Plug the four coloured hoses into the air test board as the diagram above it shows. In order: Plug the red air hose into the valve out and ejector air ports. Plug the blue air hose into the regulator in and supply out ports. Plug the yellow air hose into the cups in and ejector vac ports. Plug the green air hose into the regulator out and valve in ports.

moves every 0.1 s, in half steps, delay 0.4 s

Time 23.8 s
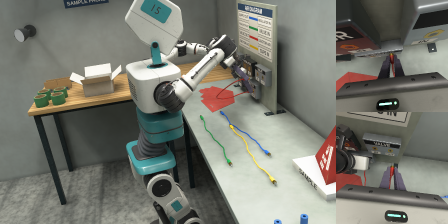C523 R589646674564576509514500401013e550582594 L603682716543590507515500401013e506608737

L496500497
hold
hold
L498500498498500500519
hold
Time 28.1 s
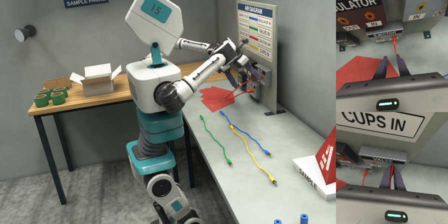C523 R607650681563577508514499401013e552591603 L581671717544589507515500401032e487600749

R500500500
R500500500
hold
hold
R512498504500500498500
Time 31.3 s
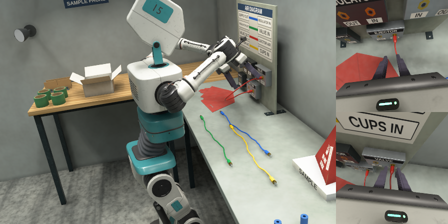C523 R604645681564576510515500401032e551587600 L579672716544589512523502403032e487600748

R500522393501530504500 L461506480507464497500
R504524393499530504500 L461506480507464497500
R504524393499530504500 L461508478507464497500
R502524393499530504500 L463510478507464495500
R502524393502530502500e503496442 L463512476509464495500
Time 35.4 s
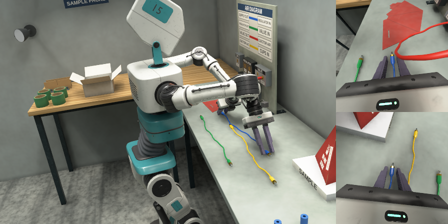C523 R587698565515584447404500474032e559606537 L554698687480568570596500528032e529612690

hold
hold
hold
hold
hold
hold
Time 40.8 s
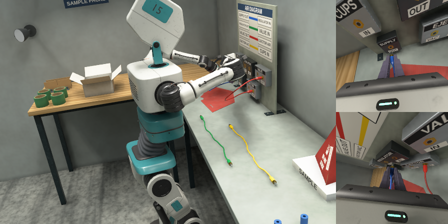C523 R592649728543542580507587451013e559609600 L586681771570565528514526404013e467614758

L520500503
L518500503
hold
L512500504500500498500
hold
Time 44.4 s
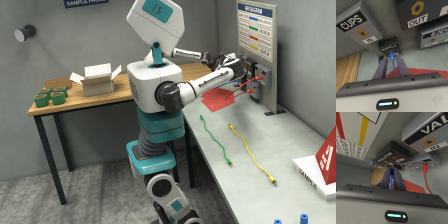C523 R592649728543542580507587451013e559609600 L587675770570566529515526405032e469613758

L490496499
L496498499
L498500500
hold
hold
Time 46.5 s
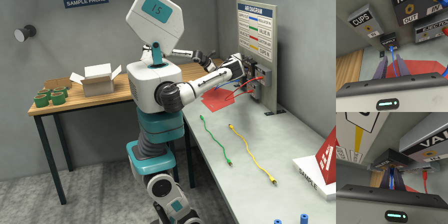C523 R600650730544542579507587450013e558610603 L576670767570566529515526405032e457613759

R498500500502500500500e501490494
R494500499e503498496
R494500499500500500500e500500498
hold
hold
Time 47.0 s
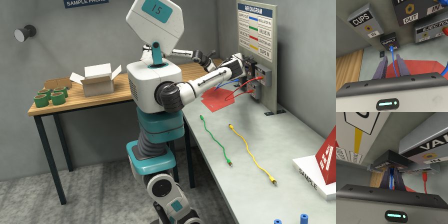C523 R601650730544542580508587451013e557610604 L577671767570566529515526405032e457613759

R494500499500500500519
hold
hold
hold
hold
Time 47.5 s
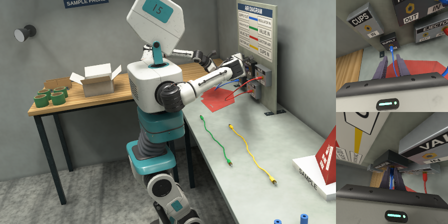C523 R601650730544541580508587451013e558609603 L577671767569566529515526405032e457613759

hold
R491490482 L494494489498498500500
R475482464 L487488476498494498500
R448480454 L480480459496488497500
R426482452498500502500 L474474447494484497500
R428482439490504500500 L472470443494482497500
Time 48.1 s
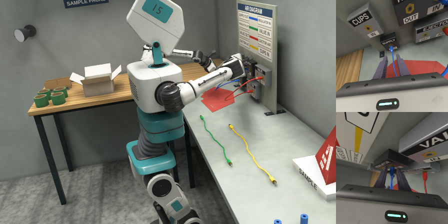C523 R600650730544541580508587451032e558609603 L577671767569566529515526405032e457613759

R444484419482508497500 L471470441494482497500
R464488404476512498500 L469472437494482499500
R479490396470514497500e483426455 L469470437494482499500
R486490393466514497500 L471470437494482497500
R488490391466516497500 L469472439494480497500e538468490
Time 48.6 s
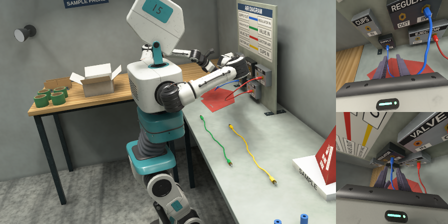C523 R586645717545543578507585448032e562603590 L571665756568565534527521406032e455612759

R488490391468516497500 L471470437494480499500e542460488
R488488391468516497500 L471470437494482499500e547458481
R488488391468516499500 L469470439494482497500
R486488391468516499500 L469470439494480497500
R486490391466516497500 L469470437494480499500
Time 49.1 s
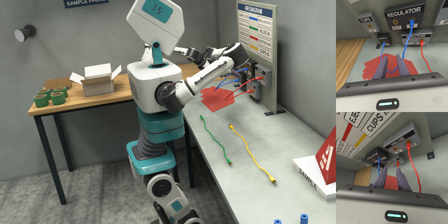C523 R579641689555559558502569428032e558586577 L562657738563566542544515411032e462606758

R488490391466516497500 L471470437494482499500
R488488391468516497500e470466471 L471470437492482497500
R486488391468516497500e470468471 L469472437492480497500e546440448
R486488391468516497500e474474474 L469470437494480497500e534422434
R486488391466516499500e475478476 L471470437494482497500e521416426
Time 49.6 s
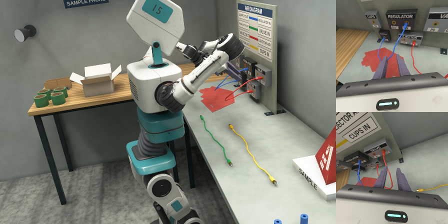C523 R576638659564570531492546411032e551575567 L553648721556567549559510420032e476595751

R486488393468516499500e475480476 L471472441494482499500e507420424
R487488397470516497500 L474474447494482499500e504436432
R491490416474514498500 L480480459494488499500e503462452
R493494440480510499500 L488486472496492499500e499474467
R496496471 L494494487e497484481
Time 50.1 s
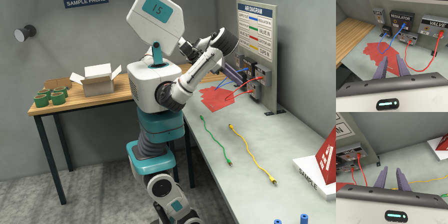C523 R572634629569573500480519404032e544567558 L545640703549568555573503431032e487577735

hold
R500500500
hold
hold
hold
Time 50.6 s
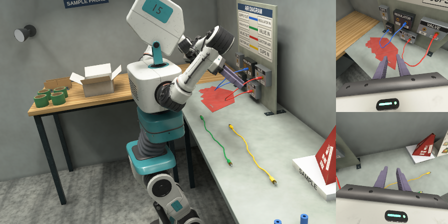C523 R570632610569569480471501404032e539565553 L540635693543569557580500440032e487566722

B500500496
B500500484
B500500468
R501500496 B500500453
B500500442
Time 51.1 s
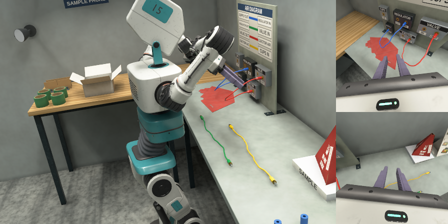C523 R570632610569570479471500404032e539565553 L540635693544570557580500439032e487566723

L502500498 B500500435
B500500434
L500500498 B500500437
B500500445
B500500456
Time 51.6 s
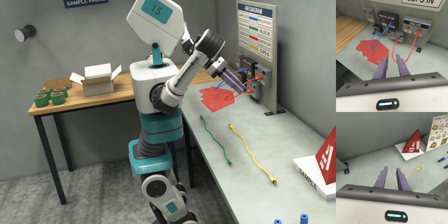C523 R567632592565570469456500410032e529565542 L551635679552570549569500427032e501566718

L500500502 B500500471
R500500502 B500500488
L499500504
hold
R500500502
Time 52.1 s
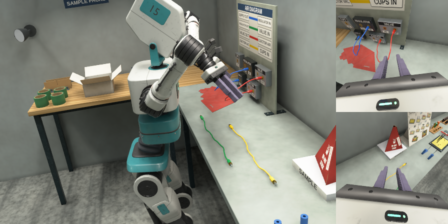C523 R558632570557570456438501421032e510565529 L561635658561570537552500415032e521566706

hold
hold
hold
R504508484500504500500 L499510496500492500500
R509516467502508500500 L499520492498484500500
R516526446502512500500 L500530486498474502500
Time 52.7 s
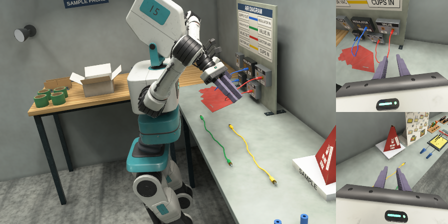C523 R557632569556570455437501422032e508565528 L561635658562570537551500414032e523566705

R520532432502516502500 L496538483498468502500e517494430
R523536427502518502500 L497542481498466502500e508488422
R522536424502520500500 L497540481498464502500e513500429
R522536424502520500500 L499542482496464501500e521516439
R524538425502520502500 L499544482496464501500
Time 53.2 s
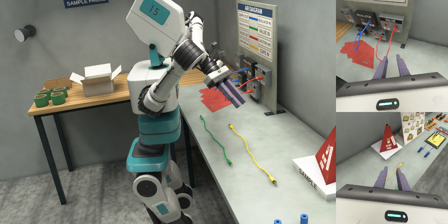C523 R560636561553570452432501427032e509568523 L561640656555571545564499423032e526566698

R523542429502520502500 L499544482496464501500
R522550433502522500500 L497546481498466502500
R524556437502524500500e512528488 L497548481498466502500
R523560443502526502500 L499550480496466499500
R521566455504526503500 L499552480496466499500
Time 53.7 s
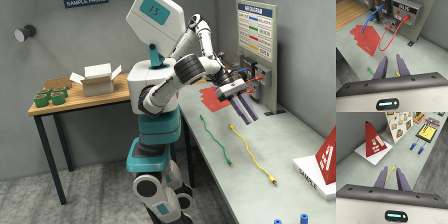C523 R566647540541572445419501441032e508577512 L560652651536572559586499449032e531568679

R520574461504528501500 L499552480496464501500
R522576465504528501500e540548504 L501552480496464501500e521542469
R521576469504528501500e538558502 L501552480496466501500e524550477
R516572474502524500500 L499552478496466501500
R513566478502520500500 L499552482498468502500
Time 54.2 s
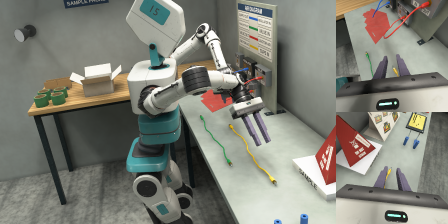C523 R572664524525575438407500463032e513586509 L560666645514574566598498481032e538578667

R508552485502512500500e516538500 L498552486498476500500
R503538490e505536491 L497552491498484500500
R501522492e500526490 L498540498
R501512492 L499526504
R501504494 L499514504
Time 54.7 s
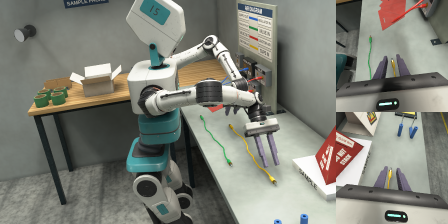C523 R577684516509576436401500486032e523599511 L560680640491576565599500514032e545593660

R501502496 L500506502
hold
hold
hold
R501512504 L498512500498502500500
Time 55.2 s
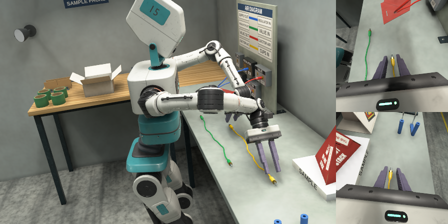C523 R578688514509577436401500486032e523605509 L559688640488576563598500519032e547599659

R501526508 L498524500498504500500
R501532508 L500532500500504500500
R501532504 L500532498
R502528502 L500528500500502500500e510530503
R500524500 L500522500e509526507
R500512500 L500514500
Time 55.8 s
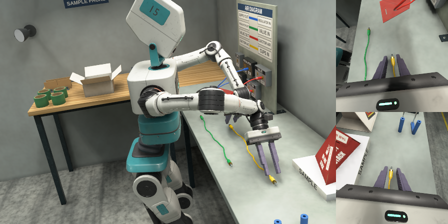C523 R578691515509577436401500486032e524606510 L559691640489577563599500517032e547601659

R500504500
hold
hold
R500500500500500500468 L500500502500500500468
hold
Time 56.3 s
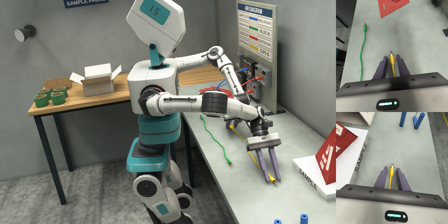C523 R578698516509577436401500486032e526609511 L559698640490577563599500516032e549607659

hold
hold
hold
hold
hold
hold
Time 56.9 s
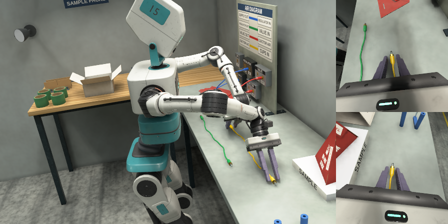C523 R578698516509577436401500486015e526609511 L559698640490577563599500516022e549607659

R500476502 L500476498
R497448504500498500500 L501448496500502500500
R494428513500494500500 L500428500500510500500
R491416521498488500500 L501420508502520500500
R488414526496482499500 L502420514504528499500e481436517
R485420530496478499500 L501424518504534499500e477434519
R483424530496476499500 L501426518504538499500e476440525
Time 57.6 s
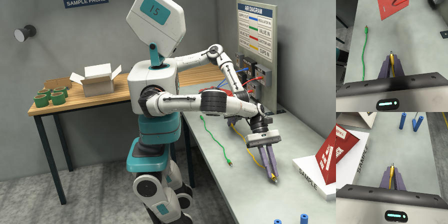C523 R578693516510577437401500485013e525607510 L559692639491577563599500515013e548604660

R483424532498478500500 L503428519504538499500e477446529
R482424536498478500500 L503430519504536499500e471440530
R482428540496476499500 L501432520504536499500e458430526
R481434548496476499500 L501436520504538499500e457436532
R480436554496478497500 L503440521504536499500e465452543
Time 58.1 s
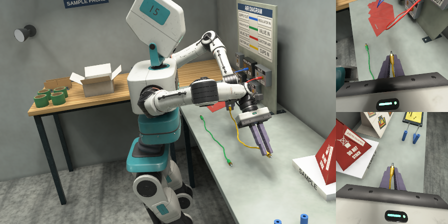C523 R574670523522575437405501467013e518596507 L559671643510576565599499486013e543587666

R478440563496478497500e490458523 L505444521504536499500e470464552
R477446569498476500500e486442536 L503448523504536499500e471470556
R474450577498476500500e489440543 L503454523504536499500e473476561
R471454585498478500500e497448548 L503458523504538499500e472480565
R472460589498478500500e491442559 L505460523504538499500
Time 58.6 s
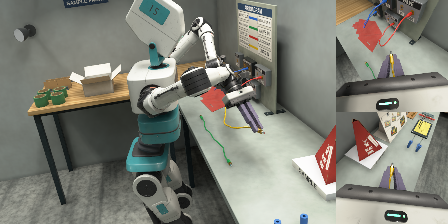C523 R569650535537573442415501447013e512586508 L560653648534573559588498452013e533570676

R475462587498478500500e487446559 L505464523502534498500
R477468571498480500500e491464543 L501472518502528500500
R484478550498486500500 L500478512502520500500
R494490523 L501488504502510498500
R499498506
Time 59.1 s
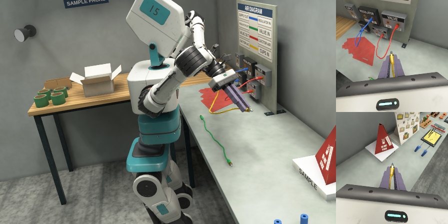C523 R562637557550571450429500429013e510570521 L561640655555570546565499424013e525564694

R500500500502500500500
hold
hold
B500500496
B500500489
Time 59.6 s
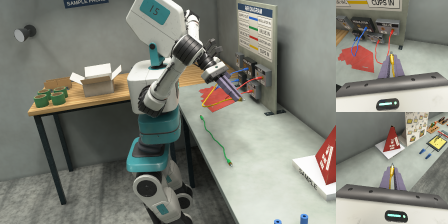C523 R558632569555570454437499422013e509564528 L561635658562569537552500414013e521564704

B500500480
R500500498 B500500471
L500500498 B500500464
R498500498 B500500457
B500500450
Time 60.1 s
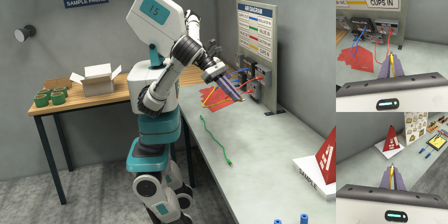C523 R557632568555570454436500423013e507565527 L562635656562569536550500414013e523564703

B500500443
B500500438
B500500433
L500500498 B500500428
B500500425
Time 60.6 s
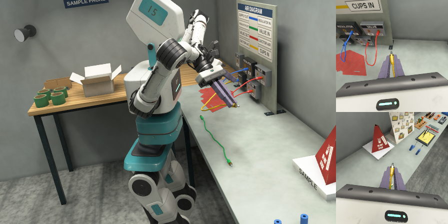C523 R548632554547570446425500434013e493565521 L566635640567569527537500407013e534564692

R498500498 B500500422
B500500420
B500500419
B500500420
B500500420
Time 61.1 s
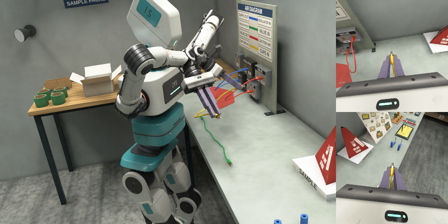C523 R527632532532570436410500455013e465565516 L567635611572569508512500401013e550564670

B500500421
B500500424
B500500427
B500500431
B500500436
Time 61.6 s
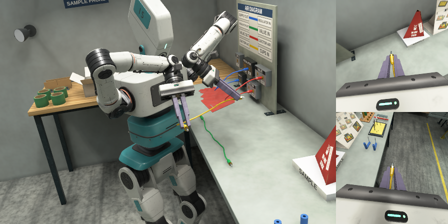C523 R496632516510570429401500485013e432565519 L559635579571569486481500402013e561564639

R502500500 B500500441
B500500447
B500500454
L502500502 B500500461
B500500468
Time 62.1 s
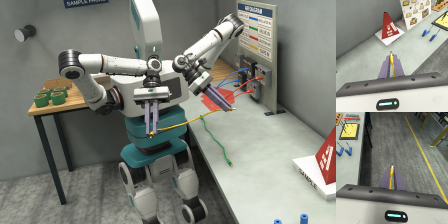C523 R466632509491570429401500513013e405565530 L543635553564569467454500411013e562564611

B500500476
R502500500 B500500484
L502500500 B500500493
R502500500 B496500499
B485500501
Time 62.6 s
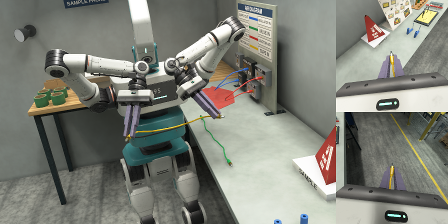C523 R447632510479570432404500529013e391565541 L531635540558569456440500420013e559564594

B472500500
B460500499
B450500500
B443500500
B439500500
